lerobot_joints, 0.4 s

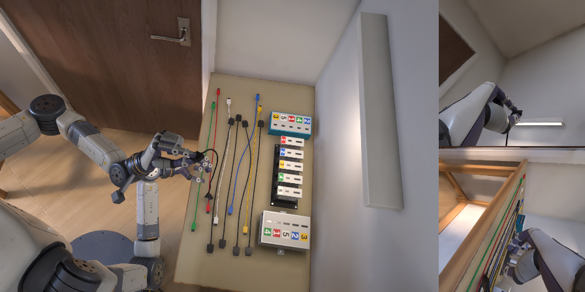R joints 13 13 -27 107 -42 -88 -5, 538 -279 858, 6 -83 -55, 100 8 -2, 29, tips 15 26 124, 24 70 125, 6 70 124, -10 40 65, -22 39 59. L joints 73 -6 -85 96 -64 -55 148, 441 -300 1277, 33 -93 18, -32 -29 -90, 0, tips 16 -35 124, 17 -53 126, 7 -45 63, -10 -43 56, -22 -42 51. Torso joints 701. Base. Camera 207 -480 2000, 37 17 -91, 50 -86 4
{"right_j1.pos": 12.8, "right_j2.pos": 12.7, "right_j3.pos": -27.5, "right_j4.pos": 106.7, "right_j5.pos": -41.6, "right_j6.pos": -87.6, "right_j7.pos": -4.6, "right_grip.pos": 30, "right_thumb_x.pos": 15.4, "right_thumb_y.pos": 25.6, "right_thumb_z.pos": 123.8, "right_index_x.pos": 23.5, "right_index_y.pos": 69.6, "right_index_z.pos": 125.1, "right_middle_x.pos": 6.4, "right_middle_y.pos": 69.9, "right_middle_z.pos": 124.5, "right_ring_x.pos": -9.9, "right_ring_y.pos": 40.2, "right_ring_z.pos": 65.1, "right_little_x.pos": -21.6, "right_little_y.pos": 39.0, "right_little_z.pos": 59.0, "left_j1.pos": 73.1, "left_j2.pos": -5.9, "left_j3.pos": -85.5, "left_j4.pos": 95.8, "left_j5.pos": -64.5, "left_j6.pos": -55.4, "left_j7.pos": 147.5, "left_grip.pos": 0, "left_thumb_x.pos": 16.4, "left_thumb_y.pos": -34.7, "left_thumb_z.pos": 123.9, "left_index_x.pos": 17.0, "left_index_y.pos": -52.5, "left_index_z.pos": 125.8, "left_middle_x.pos": 6.5, "left_middle_y.pos": -44.8, "left_middle_z.pos": 63.1, "left_ring_x.pos": -9.9, "left_ring_y.pos": -43.3, "left_ring_z.pos": 55.6, "left_little_x.pos": -21.8, "left_little_y.pos": -41.6, "left_little_z.pos": 51.0, "t1.pos": 701.2, "forward.pos": 0.0, "left.pos": 0.0, "turn_left.pos": 0.0}

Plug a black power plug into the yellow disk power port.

{"right_j1.pos": 11.7, "right_j2.pos": 13.5, "right_j3.pos": -22.3, "right_j4.pos": 115.8, "right_j5.pos": -30.3, "right_j6.pos": -93.8, "right_j7.pos": -2.3, "right_grip.pos": 27, "right_thumb_x.pos": 15.2, "right_thumb_y.pos": 23.9, "right_thumb_z.pos": 124.6, "right_index_x.pos": 23.5, "right_index_y.pos": 69.5, "right_index_z.pos": 125.1, "right_middle_x.pos": 6.4, "right_middle_y.pos": 69.9, "right_middle_z.pos": 125.1, "right_ring_x.pos": -9.9, "right_ring_y.pos": 40.2, "right_ring_z.pos": 66.3, "right_little_x.pos": -21.4, "right_little_y.pos": 39.0, "right_little_z.pos": 59.9, "left_j1.pos": 73.0, "left_j2.pos": -5.9, "left_j3.pos": -85.5, "left_j4.pos": 95.7, "left_j5.pos": -64.6, "left_j6.pos": -55.5, "left_j7.pos": 147.5, "left_grip.pos": 0, "left_thumb_x.pos": 18.1, "left_thumb_y.pos": -55.5, "left_thumb_z.pos": 116.0, "left_index_x.pos": 20.5, "left_index_y.pos": -30.5, "left_index_z.pos": 115.5, "left_middle_x.pos": 6.5, "left_middle_y.pos": -44.8, "left_middle_z.pos": 63.0, "left_ring_x.pos": -10.3, "left_ring_y.pos": -42.7, "left_ring_z.pos": 55.6, "left_little_x.pos": -21.4, "left_little_y.pos": -41.5, "left_little_z.pos": 51.0, "t1.pos": 701.4, "forward.pos": -0.1, "left.pos": 0.0, "turn_left.pos": 0.0}
